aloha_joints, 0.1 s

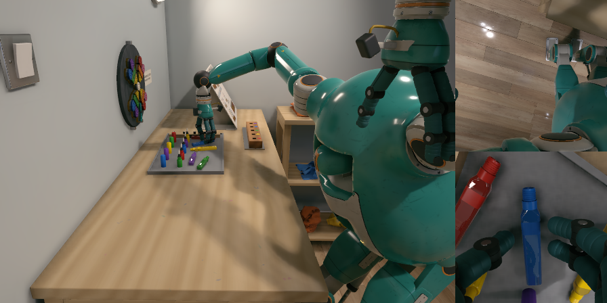R joints 104 123 -96 101 -74 72 67, 358 -585 31, -1 0 -100, -34 94 0, 29, tips 0 -23 145, 12 22 146, -12 22 146. L joints 170 106 -82 131 -35 115 -17, 242 285 309, 0 0 -100, 0 -100 0, 126, tips 0 75 145, 12 -74 147, -12 -74 147. Torso joints 363. Base. Camera 580 645 441, -23 -91 -35, -97 25 0
[2.962, 1.844, -1.437, 2.285, -0.607, 2.014, -0.302, 1.00, 0.000, 0.075, 0.145, 0.012, -0.074, 0.147, -0.012, -0.074, 0.147, 1.810, 2.146, -1.667, 1.757, -1.286, 1.250, 1.177, 0.23, 0.000, -0.023, 0.145, 0.012, 0.022, 0.146, -0.012, 0.022, 0.146, 0.363, 0.000, 0.000, 0.000]

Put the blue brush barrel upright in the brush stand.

[2.962, 1.844, -1.437, 2.285, -0.607, 2.014, -0.302, 1.00, 0.000, 0.075, 0.145, 0.012, -0.074, 0.147, -0.012, -0.074, 0.147, 1.801, 2.140, -1.678, 1.757, -1.287, 1.231, 1.177, 0.23, 0.000, -0.024, 0.145, 0.012, 0.023, 0.147, -0.012, 0.023, 0.147, 0.363, 0.000, 0.000, 0.000]
